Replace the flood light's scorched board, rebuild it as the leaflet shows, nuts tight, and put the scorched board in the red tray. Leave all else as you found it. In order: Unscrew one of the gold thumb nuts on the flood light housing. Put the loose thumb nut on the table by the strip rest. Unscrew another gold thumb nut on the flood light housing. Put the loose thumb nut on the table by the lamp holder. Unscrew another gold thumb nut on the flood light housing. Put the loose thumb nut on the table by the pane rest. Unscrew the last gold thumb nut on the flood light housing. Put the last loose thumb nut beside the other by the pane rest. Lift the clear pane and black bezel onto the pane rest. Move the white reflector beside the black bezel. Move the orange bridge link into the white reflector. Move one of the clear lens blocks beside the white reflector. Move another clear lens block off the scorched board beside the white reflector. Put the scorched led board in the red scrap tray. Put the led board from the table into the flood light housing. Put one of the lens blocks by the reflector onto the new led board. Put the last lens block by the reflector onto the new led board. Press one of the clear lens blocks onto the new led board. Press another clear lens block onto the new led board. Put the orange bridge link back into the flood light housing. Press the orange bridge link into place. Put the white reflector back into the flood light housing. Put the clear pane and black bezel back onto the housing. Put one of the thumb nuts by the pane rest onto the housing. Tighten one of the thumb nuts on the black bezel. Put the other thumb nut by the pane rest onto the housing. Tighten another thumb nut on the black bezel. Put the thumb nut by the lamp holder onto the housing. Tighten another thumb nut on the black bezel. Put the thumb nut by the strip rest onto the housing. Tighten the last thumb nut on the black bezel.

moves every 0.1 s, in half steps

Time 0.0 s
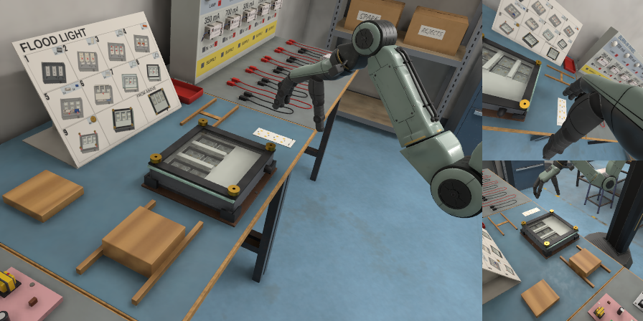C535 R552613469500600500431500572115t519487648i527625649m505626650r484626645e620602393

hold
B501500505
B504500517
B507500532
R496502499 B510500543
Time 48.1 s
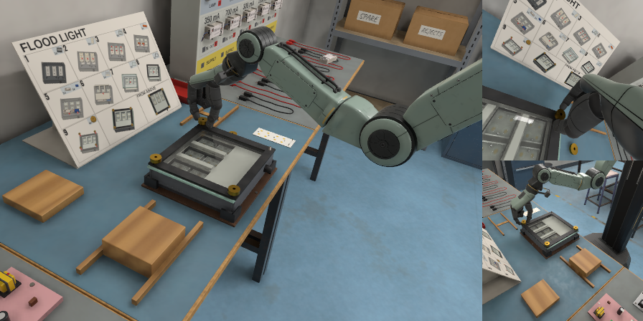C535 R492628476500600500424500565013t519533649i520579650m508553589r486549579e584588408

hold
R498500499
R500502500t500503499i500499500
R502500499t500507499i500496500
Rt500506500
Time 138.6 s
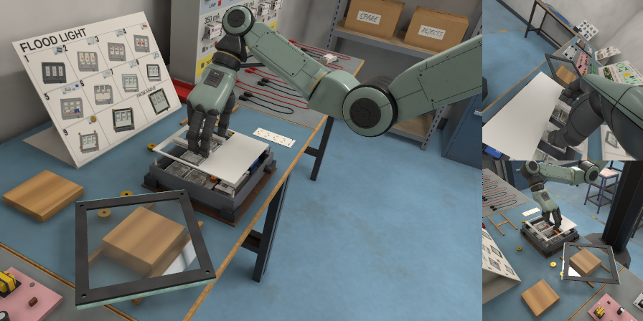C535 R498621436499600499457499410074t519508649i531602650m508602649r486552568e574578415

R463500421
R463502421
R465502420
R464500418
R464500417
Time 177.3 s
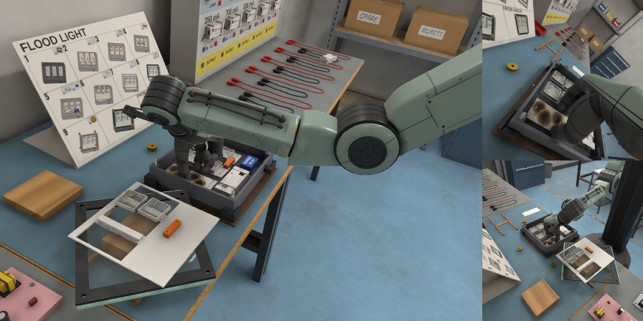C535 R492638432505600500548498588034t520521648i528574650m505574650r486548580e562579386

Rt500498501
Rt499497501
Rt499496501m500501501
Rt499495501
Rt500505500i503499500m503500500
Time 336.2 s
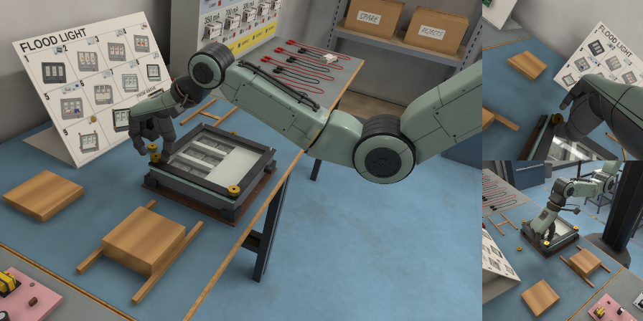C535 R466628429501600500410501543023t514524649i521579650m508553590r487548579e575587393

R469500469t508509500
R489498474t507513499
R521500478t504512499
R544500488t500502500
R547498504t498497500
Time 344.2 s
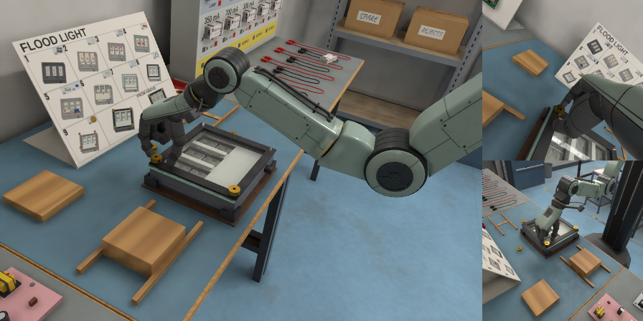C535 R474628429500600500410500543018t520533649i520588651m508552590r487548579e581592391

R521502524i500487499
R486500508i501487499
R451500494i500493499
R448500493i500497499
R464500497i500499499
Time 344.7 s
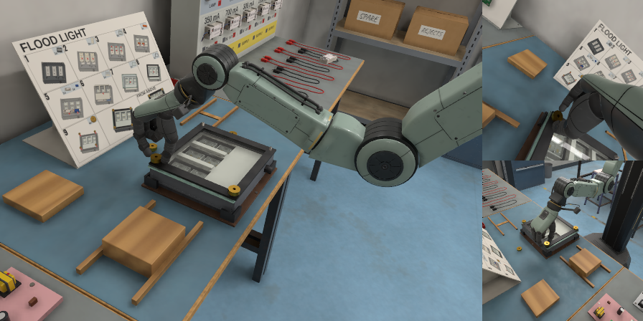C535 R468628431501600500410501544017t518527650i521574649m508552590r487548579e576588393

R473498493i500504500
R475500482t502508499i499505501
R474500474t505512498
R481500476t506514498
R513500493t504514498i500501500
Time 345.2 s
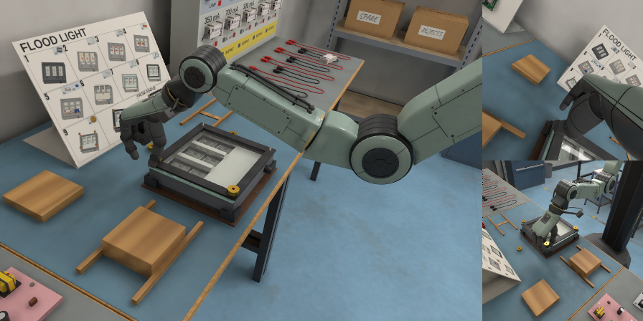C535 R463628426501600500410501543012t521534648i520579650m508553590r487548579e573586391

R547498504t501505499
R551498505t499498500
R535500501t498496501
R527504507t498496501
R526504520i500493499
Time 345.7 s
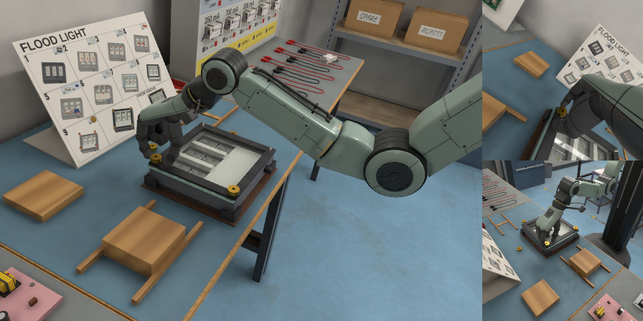C535 R473628427499600500410499543018t520533649i520589651m508553590r487548579e581591390

R528504528i500489498
R523502525i501487498
R512500513i501487498
Ri500495499
Ri500502500
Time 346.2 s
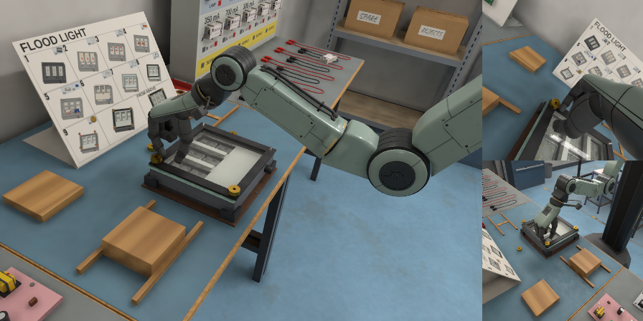C535 R476628432500600500410500543012t519533649i521575649m508552590r487548579e583592392

R500500500i499504501
Ri499505501
hold
R500498500i500501500
hold
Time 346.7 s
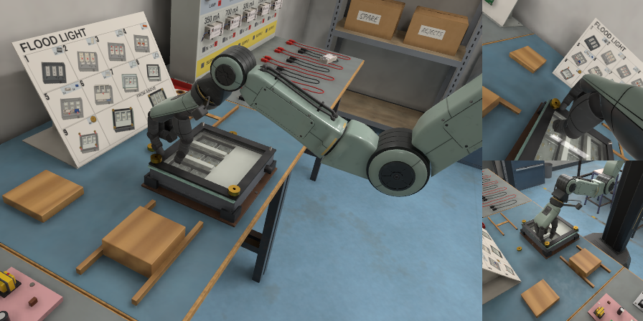C535 R476628432500600500410500543014t519533649i520580650m508553590r487548579e583592392

hold
hold
R474500494
R448500491
R451500494
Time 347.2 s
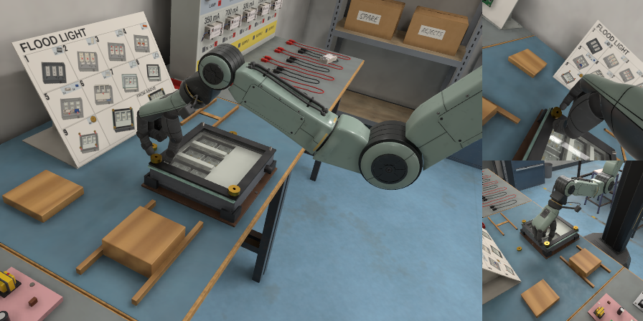C535 R470628431501600500410501543015t519532649i520580650m508553590r487548579e578590392

R467500498
R473498493
R475500482t503507499
R474500474t505511499
R483500475t506515498
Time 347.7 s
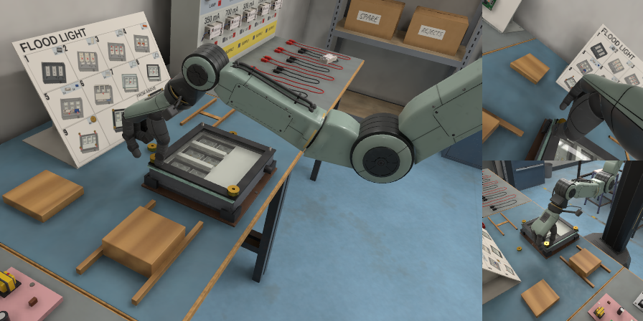C535 R464628427501600500410501543023t518524650i520580650m508553590r487548579e573586392

R514500492t504515498
R547500506t502509498
R551500505t499500500
R537500501t498497501
R527502507t498495501
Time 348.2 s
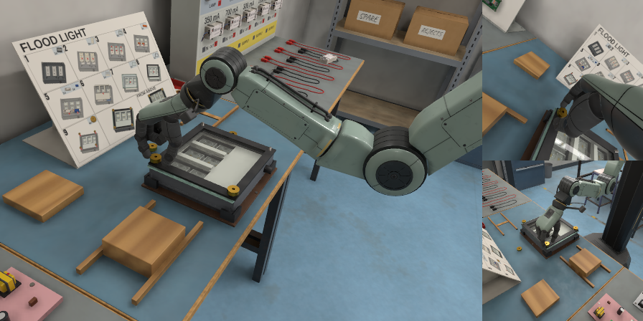C535 R472627426499600500410499543015t521536648i520588651m508553590r487548579e580591390

R526504520t499496501i500491499
R527504526t499497500i500488498
R521502524i500486498
R488502509i501485497
R453500494i501491498
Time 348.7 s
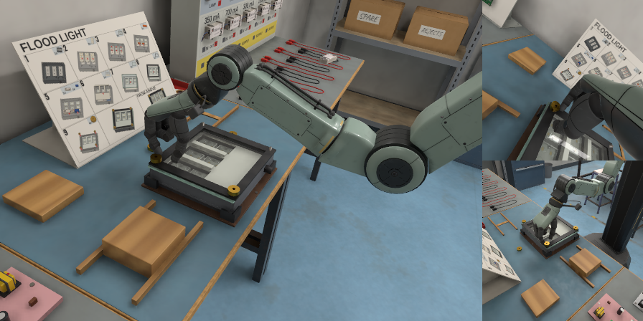C535 R473628432500600500410500544012t520532649i521575649m508552590r487548579e581591392

R448500493i500498499
R462500496i500501500
R475498492i499504501
R476498481t503507499i499505501
R474500474t505510499
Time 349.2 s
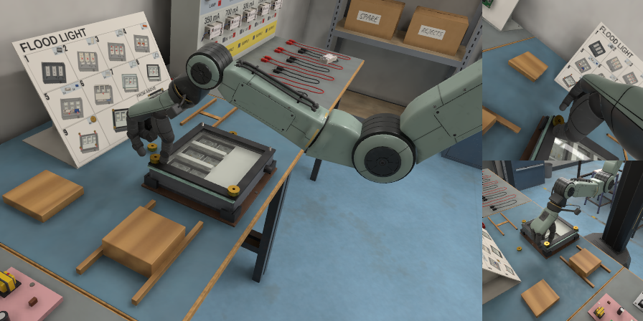C535 R466628429501600500410501543023t514523649i521577650m508553590r487548579e574587392

R478500473t507514499
R502500477t508516498
R529500484t504511498
R534498503t499500500
R524498521t498496501
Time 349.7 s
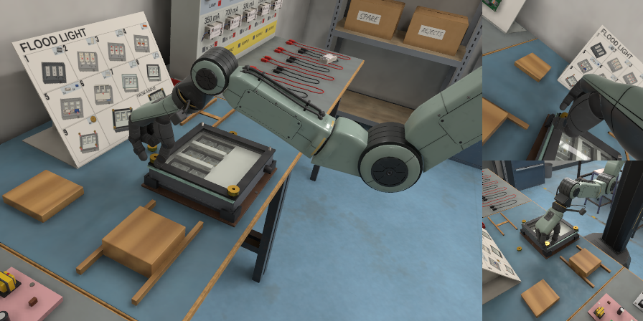C535 R469627426500600500410500544010t521537648i520579650m508553590r487548579e577589390

R510502522t497495501
R505506517
R503502510t499498500
hold
hold
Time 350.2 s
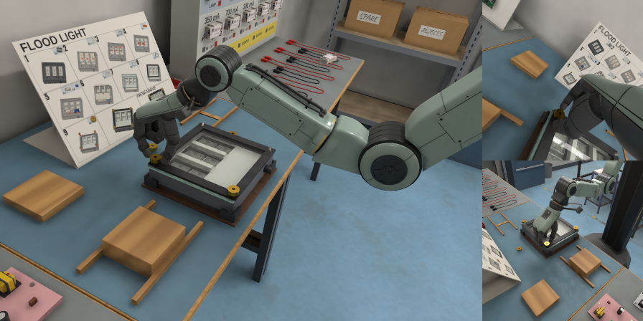C535 R470628429500600500410500543014t519533648i520579650m508553590r487548579e578589392

hold
Rt500501500i500501500
Rt500505500
hold
Rt500504500
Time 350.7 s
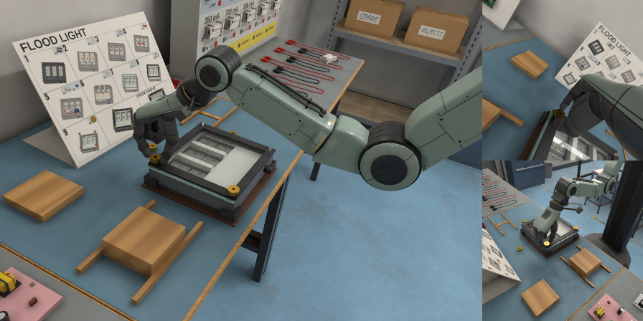C535 R470628429500600500410500543010t519537649i520580650m508553590r487548579e578589391

Rt500504500i500501500
Rt500502500i500498500m500500499
Rt501505498i501494499m500500497r500500498
Rt501510497i501490498m500499496r500500496
Rt501511496i501489497m500500496
Rt501512497m500500496r500500497
Rm500500496r500500497
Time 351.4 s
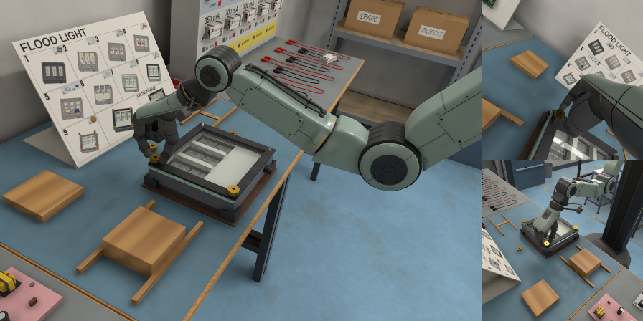C535 R470628429500600500410500543008t519538648i521577649m508553584r487549575e578589391

Rm500500496r500500497
Rm500500496r500501497
Rm500500496r500501497
hold
Rm500501497r500501497
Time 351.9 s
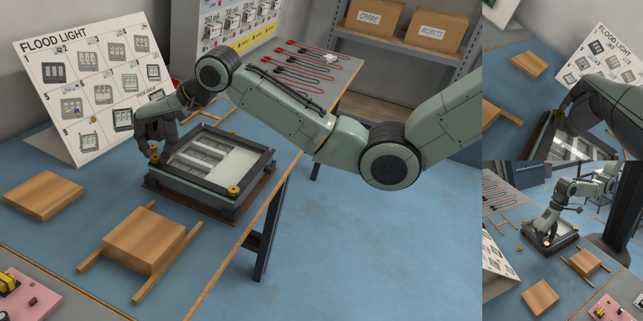C535 R470628429500600500410500543008t519538648i521577649m508552578r487550570e578589391

hold
hold
Rm500501499r500501499
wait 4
Rt501507498i501494498m500500501r500500501
Rt500496500i500504500m500500503r500499502
Rt498495500i502505500r500499503
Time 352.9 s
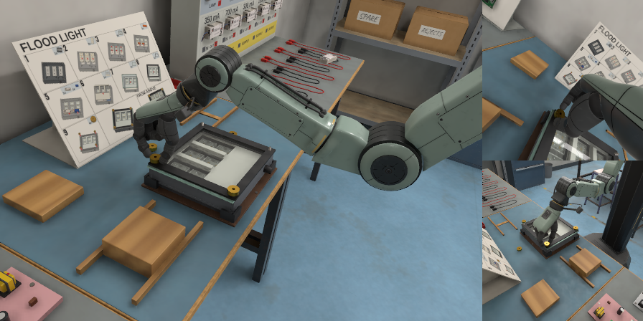C535 R470628429500600500410500543012t519536648i521580649m508554578r487551569e578589391

Rt492498500i507502500m500500503r500499503
Rt487503500i513497500m500500503r500500503
Rt485508500i514493500
Rt490509500i509492500m500500502r500500502
Rt499510500i502491499
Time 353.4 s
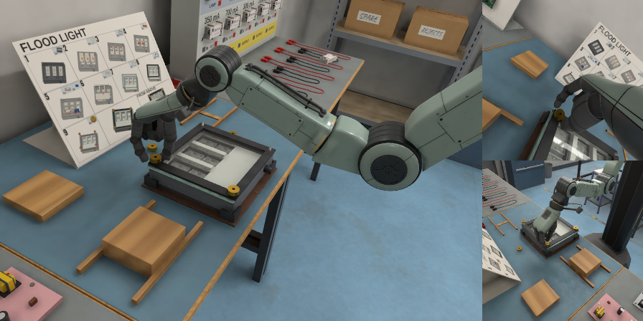C535 R470628429500600500410500543003t502542649i537574649m508554581r487550573e578589391

Rt507512499i495488498
Rt511513498i493487496m500500501r500500501
Rt512508499i495491497
Rt512507499i495491497
Rt513507499i495492497m500500501
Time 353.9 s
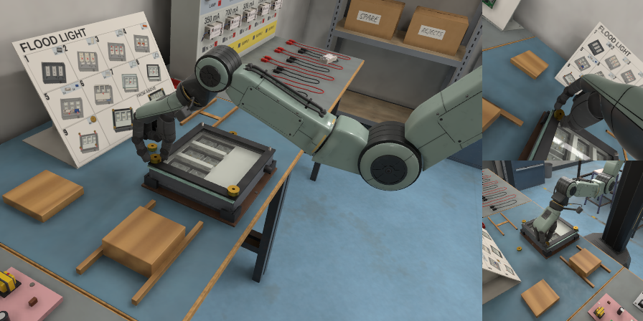C535 R470628429500600500410500543000t505545648i534571650m508554582r487550574e578589391

R500500500t514508498i494491496
Rt514508497i493491496
Rt515509497i493491496r500500501
Rt516510497i494490496
Ri495489496
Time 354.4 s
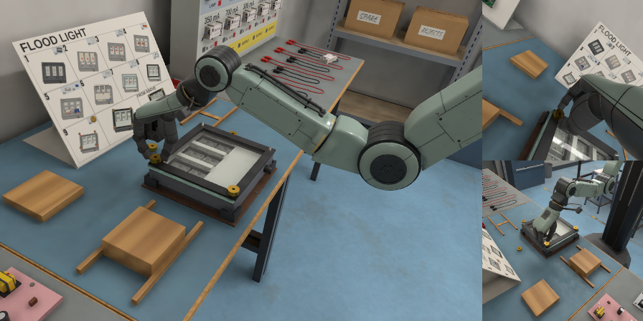C535 R470628429500600500410500543005t510541648i524576650m508554583r487550575e578589392

Rt514512496
Rt510510497i499489497
Rt509502499i500497499
Rt508494501i500505500
Rt508494501i500506500
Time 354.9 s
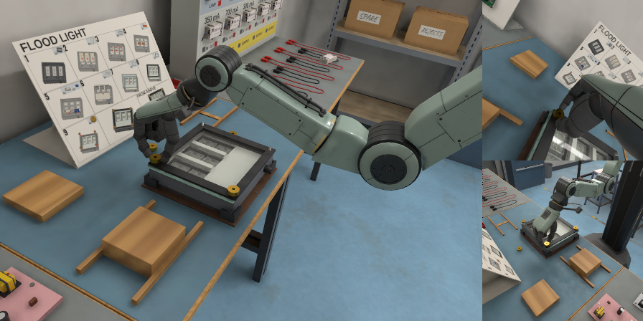C535 R470628429500600500410500543012t517536648i521579649m508554583r487550575e578589392

hold
hold
Rt500499500
Rt500499500
Ri500499500m500499502r500500501
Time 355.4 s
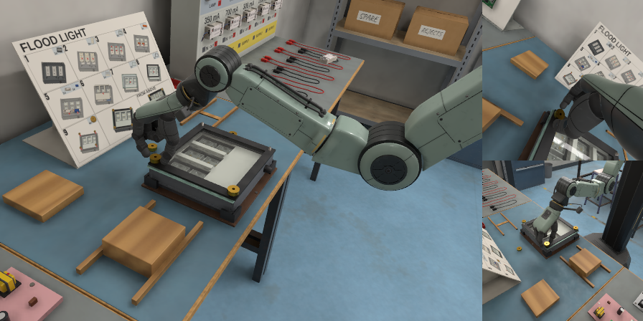C535 R470628429500600500410500543016t519533648i521582650m508554583r487550575e578589391

Rt500498500i499498500m500498505r500498504
Rr500498504
R499494504t500495500i499503500m500499504
R496472516m500500502
R491454536
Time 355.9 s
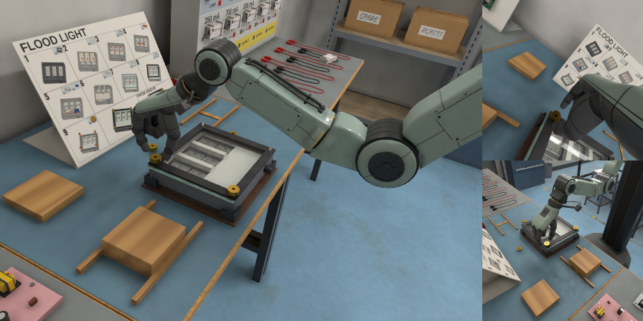C535 R469624431500600500410500543020t519529648i520584650m508552589r487548579e577589392

R482466567
R477488595500500500500
R474498606
R475506602
R477526587
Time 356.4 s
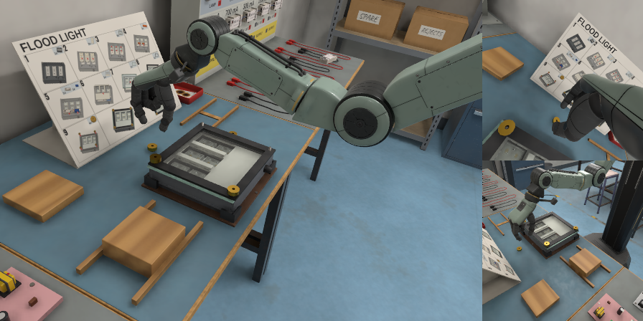C535 R463622456501600499410501543021t519528648i520584650m508552589r487548579e567577406

R481544571
R491556544
R496556518
R501536502
R499512498
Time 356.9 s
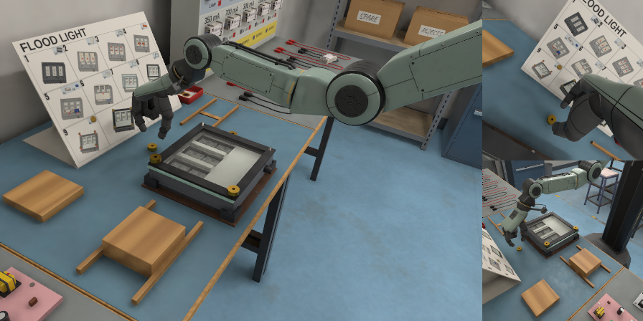C535 R461634464500600500410501543021t519528648i520584650m508552589r487548579e564571412

hold
hold
hold
hold
R502520499
R502538499
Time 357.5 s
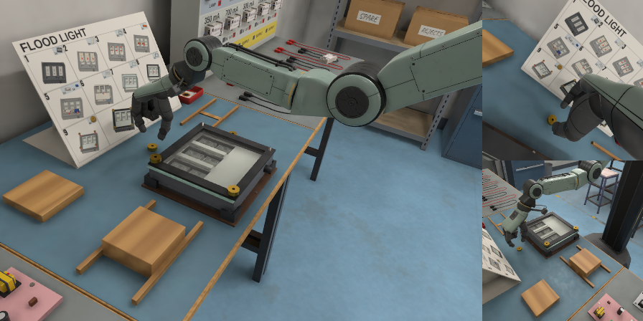C535 R461636464500600500410500543021t519528648i520584650m508552589r487548579e564571412

R500542500
R498534501
R500526500
R502520499
hold
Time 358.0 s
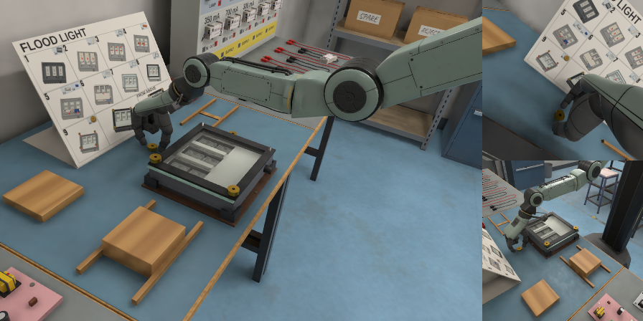C535 R461645464500600500410500543021t519528648i520584650m508552589r487548579e562569413

R500504500
hold
R500500500
Rt500502500
Rt500505500i500497500
hold
Rt500504500i500497500
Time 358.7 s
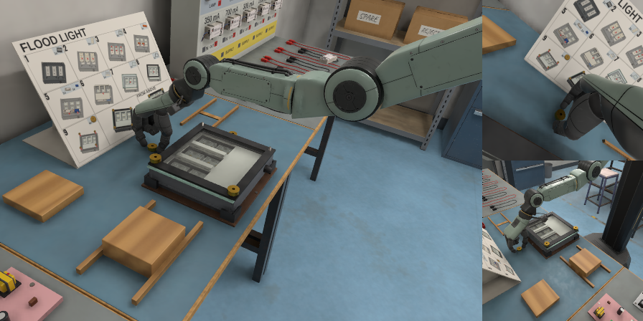C535 R461645464500600500410500543016t519532648i520582650m508552589r487548579e562569413

Rt500503500i500497500
Rt500503500i500497500
Rt500503500i500496500
Rt500503500i500496500
Rt500503500i501496500
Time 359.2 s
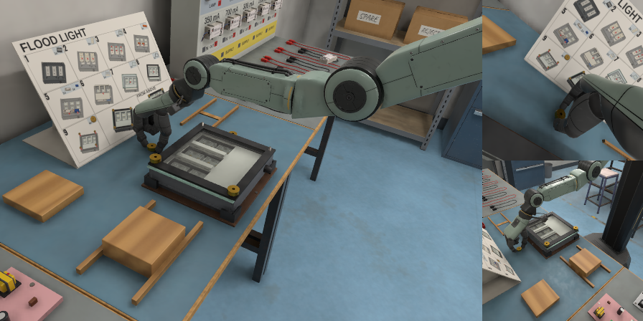C535 R461645464500600500410500543010t520536648i520579650m508552589r487548579e562569413

Rt500499500i500499500
Rt501505499i501494499m500500499r500500499
Rt501511497i502489497m500500496r500500496
Rt501515496i502486496
Rm500500496r500500496
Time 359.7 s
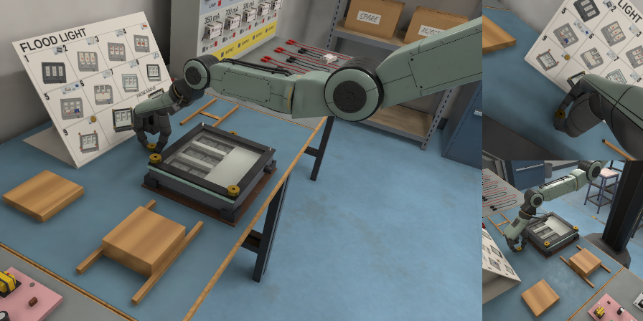C535 R461645464500600500410500543008t520537648i521577650m508552587r487548577e562569413

Rt502514496i502486496m500500496r500500497
Rm500500496r500500497
Rm500500496r500501497
R500498500m500500496r500501497
R500482500
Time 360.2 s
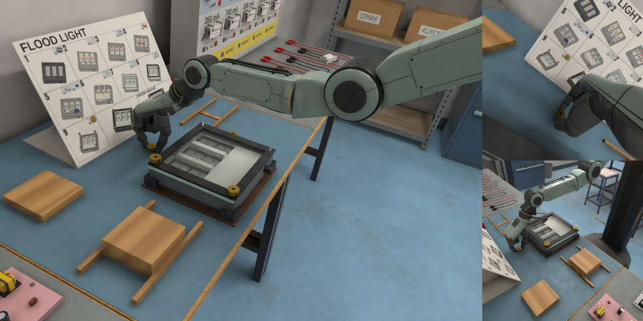C535 R461645464500600500410500543008t519538648i521577650m508552580r487549572e562569413

R500460500m500500497r500501497
R500432500
R502412501m500501498r500501498
R519412508500500500500
R539424515m500501499r500502499
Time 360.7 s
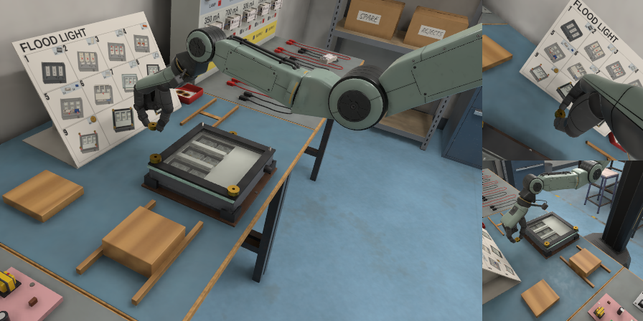C535 R461629464499600501410499543008t519538648i521577650m509553576r487550568e566573411

R566456524
R585484531
R594500535
R592500534
R578506529
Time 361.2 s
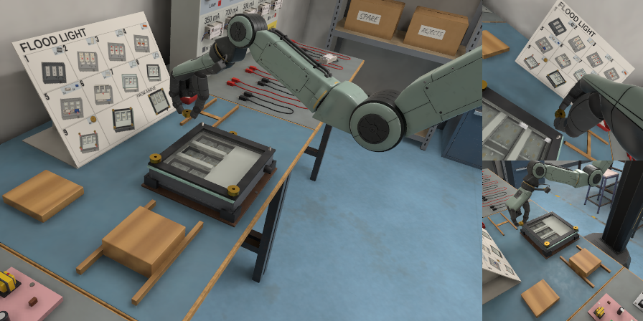C535 R484621472499600501410499543008t519538648i521577650m509554576r487552567e580584412

R556508523
R530508513
R509502504
hold
hold
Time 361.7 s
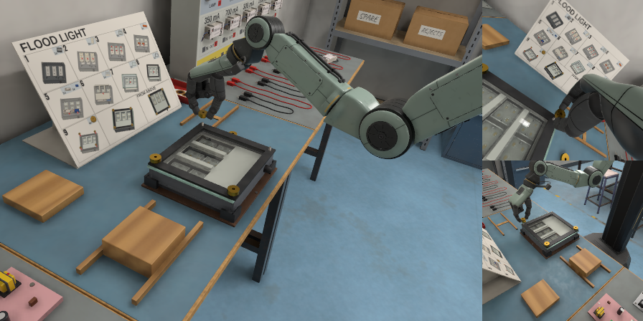C535 R492622475499600500410499543008t519538648i521577650m509554576r487552567e585586412

R502514499t503514496
R502526499
R502526499
R500516500
R500508500
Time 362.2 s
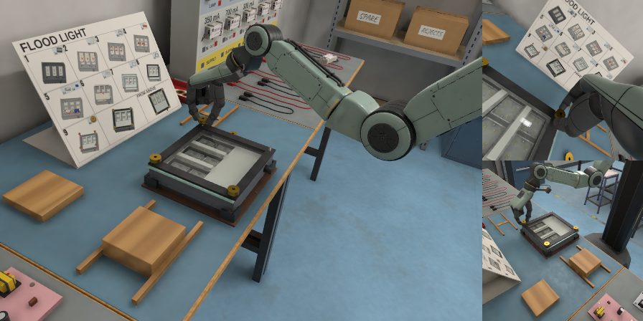C535 R492627475500600500410500543008t520538648i521577650m509554576r487552567e585587411

hold
hold
Rt502510497i501489497
Rt500503499i500496499
Rt500499500i500501500
hold
Rt500499500
Ri500501500
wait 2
